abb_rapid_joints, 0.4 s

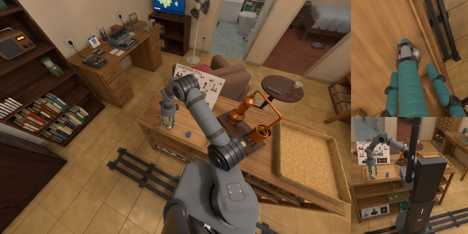R joints -31 -27 62 84 -4 47 112, 381 434 857, -13 -4 -99, -95 -29 14, 62. Torso joints 840. Base. Camera 3 198 1660, 48 23 -85, 43 -90 0
MoveAbsJ [-31.4,-26.8,61.8,84.0,-4.3,47.3,112.2], vmax, fine, tool0;
g_MoveTo 62.4;
Set_torso [840.4];
Set_base [0.0,0.0,0.0];

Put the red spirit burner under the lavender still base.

MoveAbsJ [-31.5,-27.2,65.1,83.9,-2.8,42.9,113.4], vmax, fine, tool0;
g_MoveTo 37.4;
Set_base [0.0,0.1,0.0];
